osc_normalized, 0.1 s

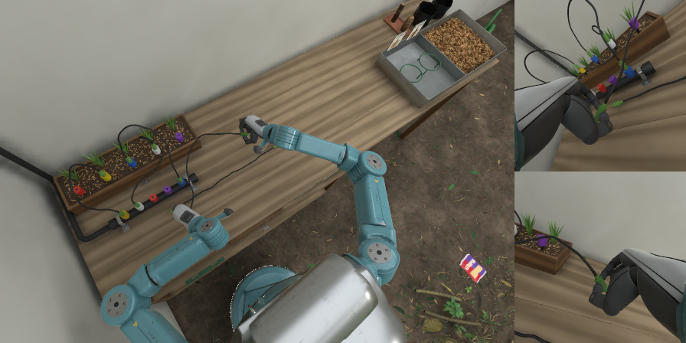R 647 -208 132, 23 35 -91, 97 -20 17, 2, tips 19 35 106, 18 59 107, 7 46 62. L 504 117 92, 14 11 -98, -91 -39 -17, 2, tips 21 -34 106, 18 -57 107, 7 -45 62. Base. Camera 241 80 1047, 26 -26 -93, -56 -82 7

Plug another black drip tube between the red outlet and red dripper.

[0.000, 0.000, 0.000, 0.000, 0.000, 0.000, 1.00, 0.000, 0.000, 0.000, 0.000, 0.000, 0.000, 0.000, 0.000, 0.000, 0.000, 0.000, 0.000, 0.000, 0.000, 0.000, 1.00, 0.000, 0.000, 0.000, 0.000, 0.000, 0.000, 0.000, 0.000, 0.000, 0.000, 0.000, 0.000]
